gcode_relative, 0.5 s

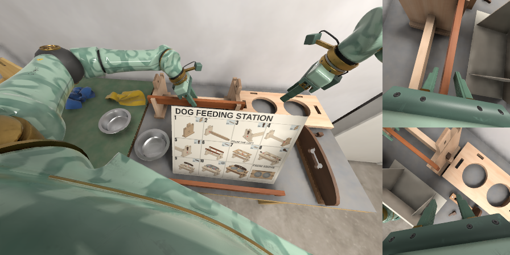R 569 -129 266, 9 25 -96, 94 -33 0, 48. L 512 199 141, 14 -45 -88, -94 -34 2, 38. Base. Camera 125 30 573, 48 23 -84, 43 -90 0

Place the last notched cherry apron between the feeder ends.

T1 G91 G1 X-99.1 Y-37.4 Z37.6 A3.8 B-0.2 C10.5 S47.8
T2 G91 G1 X-6.7 Y19.4 Z37.1
